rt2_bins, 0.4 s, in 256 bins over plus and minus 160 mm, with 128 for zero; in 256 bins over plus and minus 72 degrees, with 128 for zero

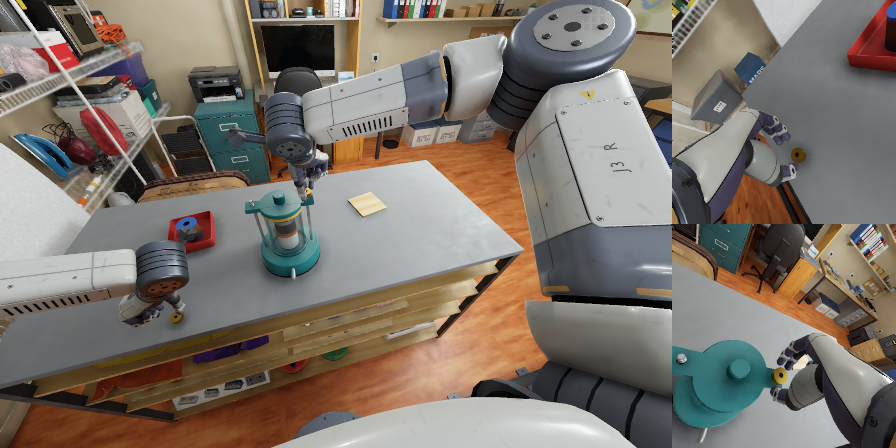R 581 -66 235, 0 0 -100, 93 -36 0, 32, tips 14 23 124, 24 70 126, 6 70 125, -10 40 65, -22 40 58. L 449 299 55, -1 0 -100, -26 -97 1, 37, tips 15 -21 125, 23 -73 125, 6 -73 125, -10 -40 66, -21 -39 60. Base. Camera 128 -21 568, 68 -18 -71, -26 -97 0

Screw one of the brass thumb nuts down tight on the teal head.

0 128 127 128 129 128 202 168 128 128 128 128 128 128 128 128 128 128 128 128 129 127 129 128 128 128 128 128 128 157 128 128 128 128 128 128 128 128 128 128 128 128 128 128 128 128 128 128
